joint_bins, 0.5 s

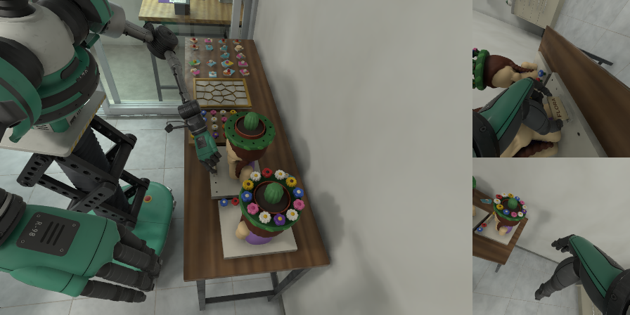R joints 2 71 47 114 79 -102 10, 367 -462 454, 0 0 -100, 100 0 0, 96, tips 15 -12 123, 21 106 124, 4 106 125, -13 107 122, -28 104 102. L joints 52 39 -82 104 32 -40 -12, 463 17 62, 47 12 -88, -18 98 4, 36, tips 15 -12 124, 15 -81 125, 6 -45 63, -10 -42 57, -22 -41 51. Torso joints 316. Base. Camera 510 -557 814, 4 63 -77, 99 6 10

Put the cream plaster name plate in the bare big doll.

128 128 128 128 128 128 128 255 128 128 128 128 128 128 128 128 128 128 128 128 128 128 128 124 131 129 126 126 138 128 55 128 128 128 128 128 128 128 128 128 128 128 128 128 128 128 128 128 128 128
